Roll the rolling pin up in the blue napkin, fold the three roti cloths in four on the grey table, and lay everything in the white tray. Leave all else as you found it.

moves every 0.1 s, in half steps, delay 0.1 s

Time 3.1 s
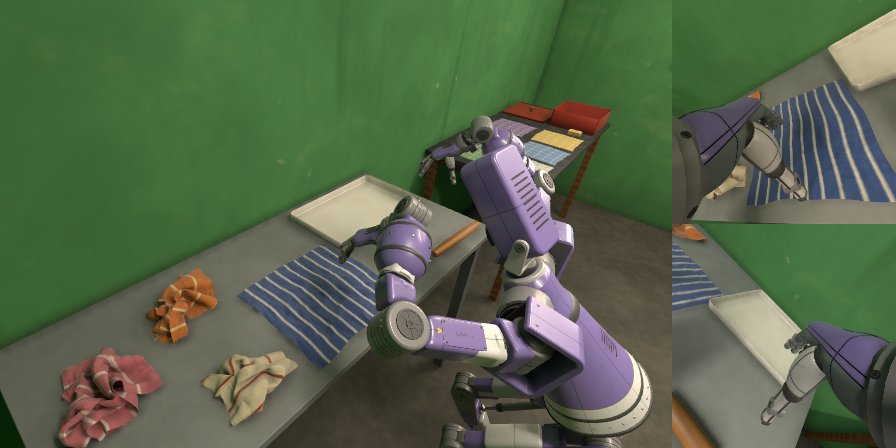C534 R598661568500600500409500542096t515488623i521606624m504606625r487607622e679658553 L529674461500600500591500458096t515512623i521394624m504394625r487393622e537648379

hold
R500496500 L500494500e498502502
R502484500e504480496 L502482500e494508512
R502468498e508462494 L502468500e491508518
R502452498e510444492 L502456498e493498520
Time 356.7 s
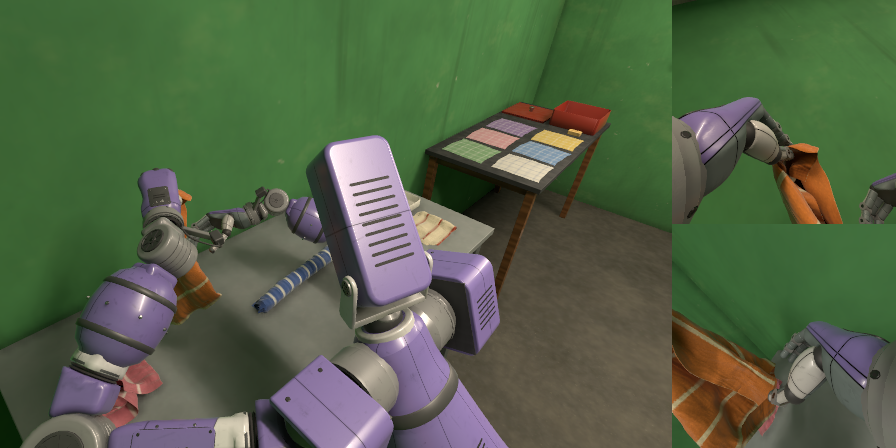C534 R422658452462535414409500540056t515511625i521583626m504583625r488584622e531668468 L419606428465550579521587454000t515463626i521451625m503451625r487453622e423638315

R481508477t501500500m500499500r500499500
R483508477500500500500t500500501i500499500r500499500
R485508477i500500499r500499500
R489506478t500506500i500498500m500499500r500499500
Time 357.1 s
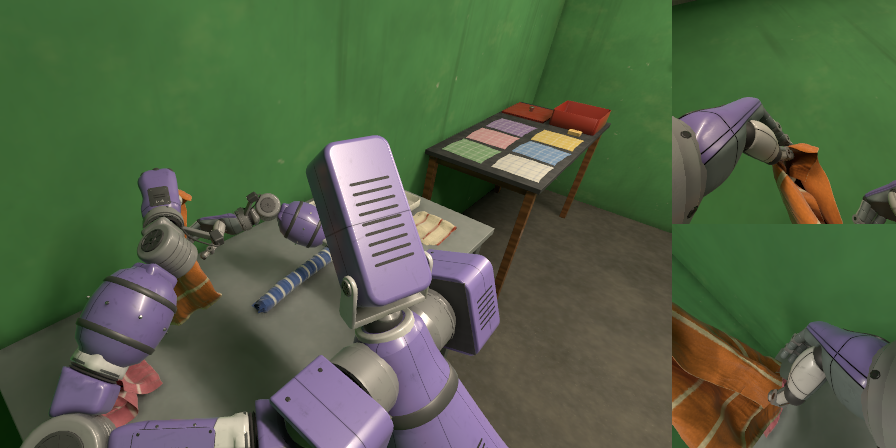C534 R419659448464535413408500539055t515512624i521582626m504582625r488583622e527669466 L420606428465550579521587454000t515463626i521451625m503451625r487453622e423638315

R491506478t500501500r500499500e498500498
R493504482t500504499i500496500m500498500e500498500
R495504484t500498500i500499500m500499500
R498502488i500501500
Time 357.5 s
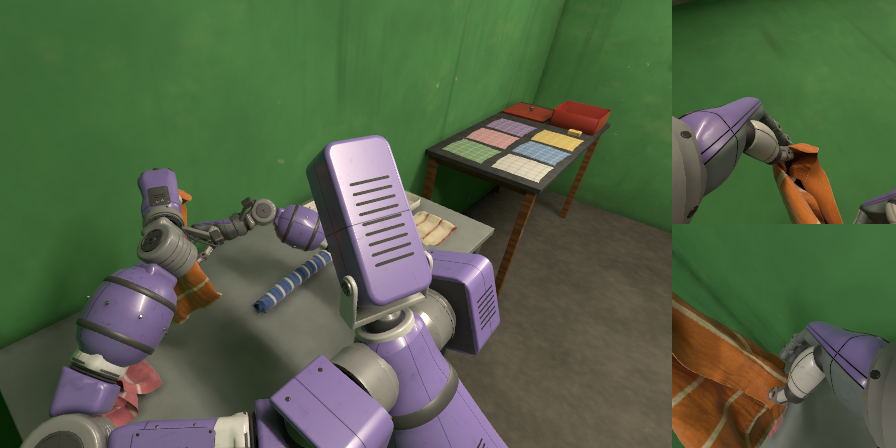C534 R416661443464535413408500538051t515515625i521580625m504581625r488582622e526669465 L420605428465550579521587455000t515463626i521451625m503451625r487453622e423638315

R500502492
Rt500499500i500501500
hold
R500500500
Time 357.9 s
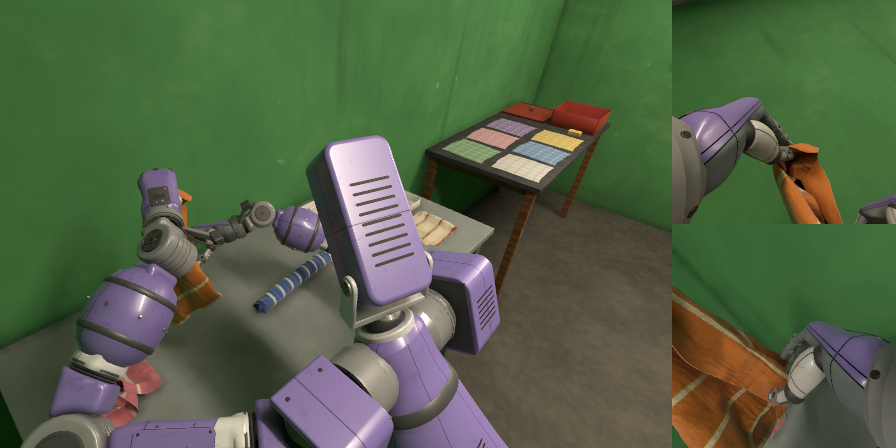C534 R416661441464535413408500539052t515513625i521580625m504580625r488582622e527670465 L419606428465550579521587454000t515463626i521451625m503451625r487453622e423638315

hold
Rt500503500i500497500m500497500r500497500
Rt500505500i500495500m500495500r500495500
Rt500505500i500495500m500495500r500495500
Rt500505500i500495500m500495500r500495500
Rt500504500i500495500m500495500r500495500
Rt500504500i500495500m500495500r500495500
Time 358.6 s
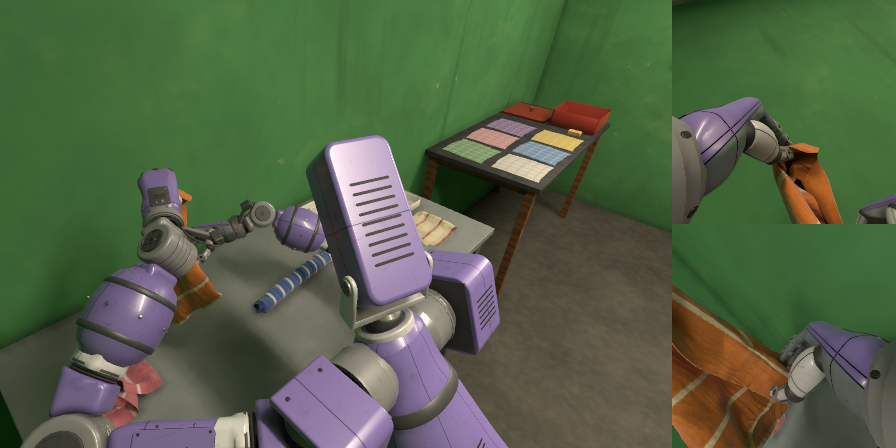C534 R416661441464535413408500539042t515518625i521575625m504575625r488576622e527670465 L420606428465550579521587454000t515463626i521451625m503451625r487453622e423638315

Rt500504500i500495500m500495500r500495500
Rt500505500i500495500m500495500r500495500
Rt500505500i500495500m500495500r500495500
Rt500505500i500495500m500495500r500495500
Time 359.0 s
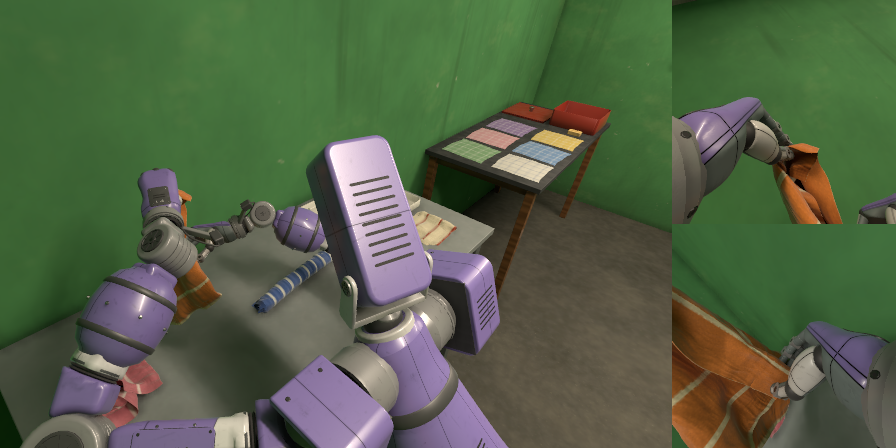C534 R416661441464535413408500539030t515523625i521569625m504568625r488570622e527670465 L420606428465550579521587454000t515463626i521451625m503451625r487453622e423638315

Rt500505500i500495500m500495500r500495500
Rt500505500i500495500m500495500r500495500
Rt500505500i500495500m500495500r500495500
Rt500505500i500494500m500495500r500495500
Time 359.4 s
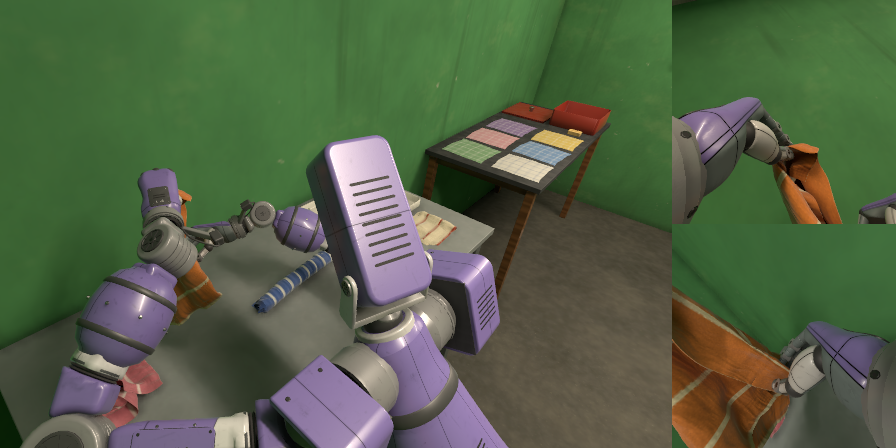C534 R416661441464535413408500539018t515529625i521562626m504562625r488563622e527670465 L420606428465550579521587454000t515463626i521451625m503451625r487453622e423638315

Rt499505500i500494500m500495500r500495500
Rt499505500i500494500m500495500r500495500
Rt500506500i500494500m500495500r500495500
Rt500506500i500494500m500495500r500495500
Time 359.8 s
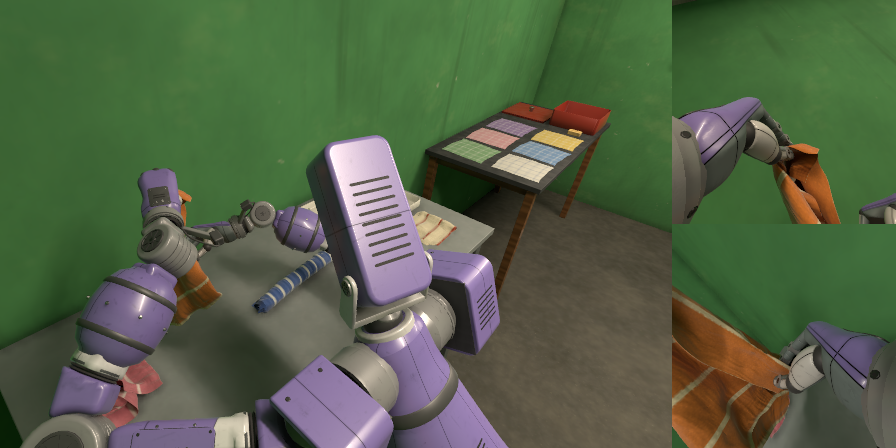C534 R416661441464535413408500539006t515535625i521556626m504556626r488557622e527670465 L420606428465550579521587454000t515463626i521451625m503451625r487453622e423638315

Rt500506500i500493499m500494500r500495500
Rt500507499i500494498m500494499r500495500
Rt500508499m500494499r500494500
Rt501517494i499490496m500496497
